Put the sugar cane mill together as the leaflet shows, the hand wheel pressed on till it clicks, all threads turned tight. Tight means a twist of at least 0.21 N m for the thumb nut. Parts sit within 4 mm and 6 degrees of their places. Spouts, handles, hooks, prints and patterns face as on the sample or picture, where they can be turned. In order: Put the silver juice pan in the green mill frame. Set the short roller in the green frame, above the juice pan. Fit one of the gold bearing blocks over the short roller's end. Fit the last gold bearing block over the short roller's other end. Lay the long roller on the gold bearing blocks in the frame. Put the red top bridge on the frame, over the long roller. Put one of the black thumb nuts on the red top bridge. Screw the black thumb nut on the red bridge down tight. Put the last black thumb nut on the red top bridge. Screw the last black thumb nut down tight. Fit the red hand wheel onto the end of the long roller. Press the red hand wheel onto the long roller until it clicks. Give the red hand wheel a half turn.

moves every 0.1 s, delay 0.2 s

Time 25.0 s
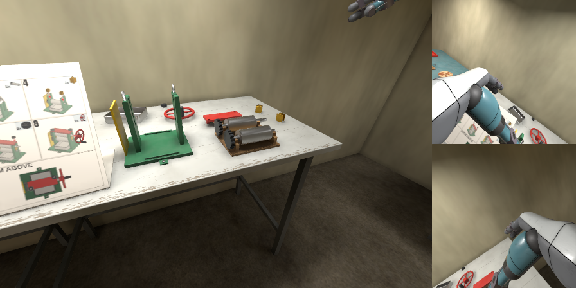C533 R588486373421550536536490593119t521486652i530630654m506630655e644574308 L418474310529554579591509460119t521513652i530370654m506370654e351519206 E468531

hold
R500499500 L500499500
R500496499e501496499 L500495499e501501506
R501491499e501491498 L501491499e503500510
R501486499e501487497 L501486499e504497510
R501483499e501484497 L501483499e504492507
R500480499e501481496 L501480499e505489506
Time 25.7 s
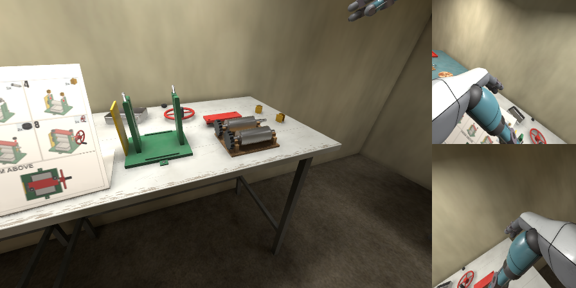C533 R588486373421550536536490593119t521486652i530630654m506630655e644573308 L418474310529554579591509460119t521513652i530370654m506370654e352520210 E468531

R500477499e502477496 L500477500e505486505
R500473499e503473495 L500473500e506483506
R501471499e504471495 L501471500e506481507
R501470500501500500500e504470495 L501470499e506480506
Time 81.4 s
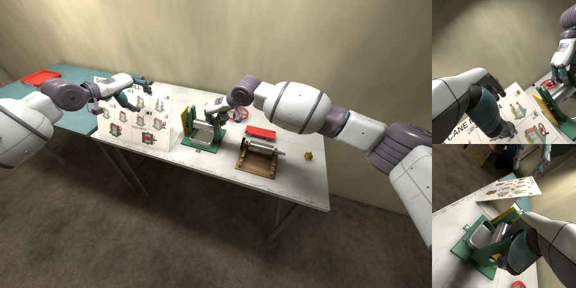C549 R504632402509595531406498535017t522537653i534574654m509575654e613580310 L424601399528585545454553429066t521485654i529399655m506399654e341580258 E500548

Rt502516496i498490497 Le494477502
L499501499
hold
hold
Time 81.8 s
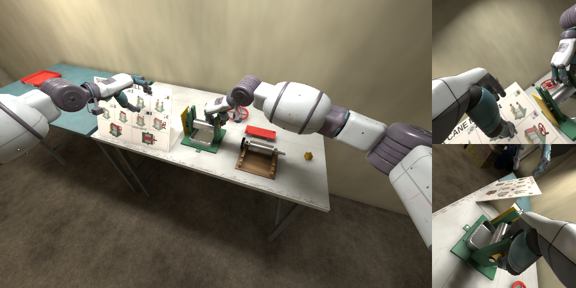C549 R504632402509595531406498535017t522537653i533574655m509575654e613580310 L424601399528585545454553429066t521485654i529399655m506399654e339573259 E500548

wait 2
Lt500505501i501493502m501497501
Lt500515501i502487502m501488501
Lt500523500i503478500m502478501
Lt500522497i503480497m503476499
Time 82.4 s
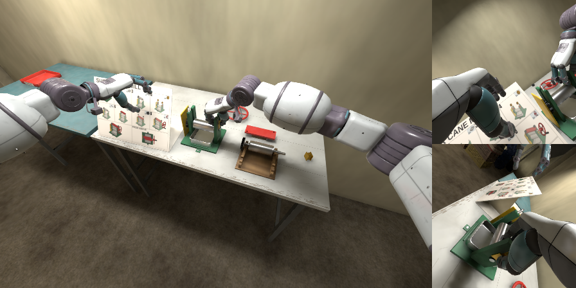C549 R504632402509595531406498535017t522537653i533574655m509575654e613580310 L424600399528585545454553429072t521488654i530394656m506397655e338571258 E500548

Lt500514497i502486497m502483499
hold
hold
hold
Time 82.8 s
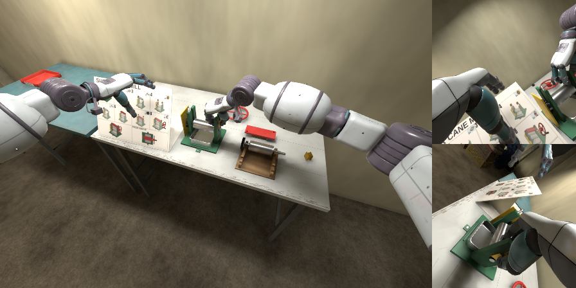C549 R504632402509595531406498535017t522537653i533574655m509575654e613580310 L424600399528585545454553429119t521513652i533370654m509371655e338571258 E500548

hold
hold
Rt502514496i499491497m500494497 L500496500t500494501i500504501
R500501500t501506499i500496499m500497499 L500490500t500490501i500508501m500504499
Rt500499500i500501500m500501500 L500480501t500488501i500510501m500507500e498491502
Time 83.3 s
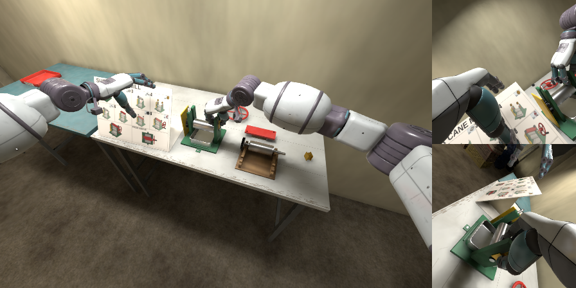C549 R504632402509595531406498535017t522537653i533574655m509575654e613580310 L424600399528585545454553429119t521513652i533370654m509370655e338571258 E500548

R500500500 L500473500t500489501i500510500m500510500
Ri500501500m500501500 L500468500t500489500i500510500m500511500
R500498500t500499500i500501500m500501500 L501468500t500489500i500510500m500511500
R500495500t500498500i500502500m500502500 L500475501t500489500i501510500m500511500
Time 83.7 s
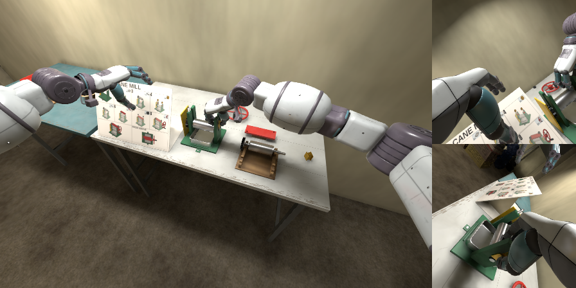C549 R504632402509595531406498535021t521535653i533576655m509576654e613580310 L424590399528585545454553429095t521498653i533385655m509381655e337568259 E500548

R500489500t500494500i499508500m500507500 L500485500t500494500i501511500m500511500
R500480500t500492500i500511500m500510500 L500493500t500496500i500504500m500511500
R500471500t500495500 Lt500497500i500504500m501505500
R500465500t500499500 Lt500501500i500501500m501500500
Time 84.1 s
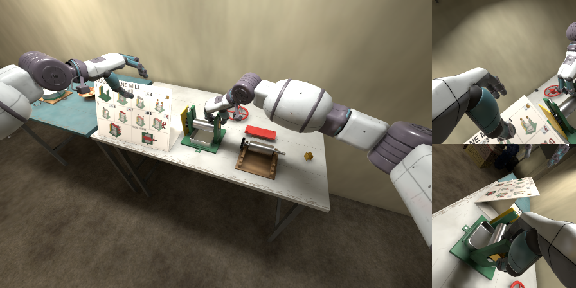C549 R504628402509595531406498535033t521530653i533583655m509583654e614578310 L424583399528585545454553429072t521488653i534397655m509395655e337566260 E500548

R500464500e503481504 Lt501491500i500506500m500503500
R500464501500501502500e503482503 Lt501500500i500501500m500502500
R500467501500502504500e504487501 Lt500495500i500503500m500503500
R499477501500504508500 Lt500502500i500499500
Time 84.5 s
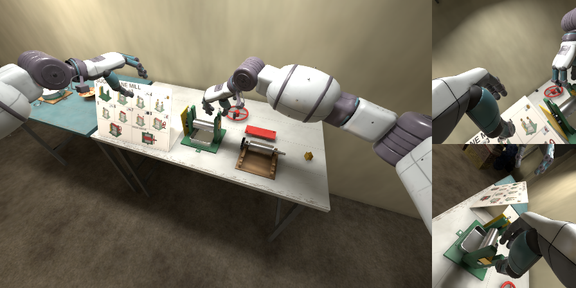C549 R504614402508595531406497535038t521528653i533587655m509587654e615572312 L424583399528585545454553429063t522483653i534400655m509398655e338566260 E500548

R498486502500506512500 Li500499500
R497491503500508515500
R496491503500509517500 Lt500501500
R496492502500509518500
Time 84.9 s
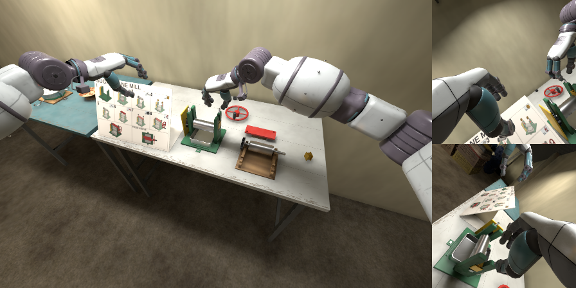C549 R503607403499595531410486541038t521529653i533587655m509587654e617572310 L424583399528585545454553429065t522484653i534399655m509399655e338566260 E500548

R497492503500509519500
R496493502501509519500
R496493502501509518500
R497494502501508516500e504519487
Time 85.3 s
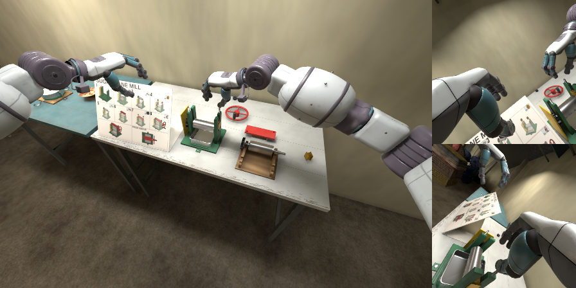C549 R500603404477592533424462553038t521529653i533587655m509587654e621582304 L424583399528585545454553429065t522485653i534399655m509399655e337566260 E500548

R498495502500506513500e503516490
R498497501500504509500e501513493
R498500500500503506500
hold
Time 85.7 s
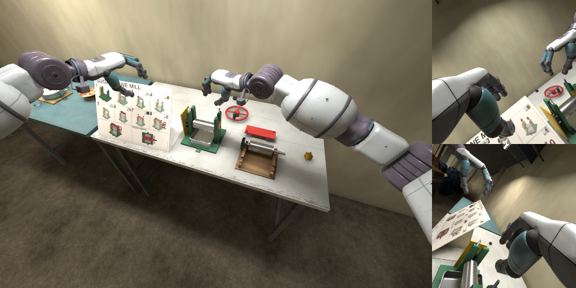C549 R499601405465586536436450558038t521529653i533588655m509587654e622587300 L424583399528585545454553429065t522485653i534399655m509399655e337566260 E500548

hold
hold
hold
B498500494
B496500482
